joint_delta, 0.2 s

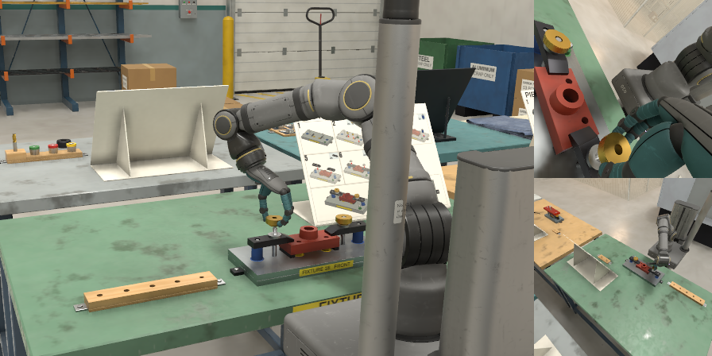R joints 12 39 43 82 -22 107 -172, 414 85 108, 0 0 -100, -90 -44 0, 28, tips 13 19 104, 20 60 105, 5 60 105. Torso joints 524. Base. Camera -764 694 578, 86 -43 -28, -44 -90 2

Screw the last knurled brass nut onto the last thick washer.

R501500500501500499500485t502519495i498489497m500491498 B500500500
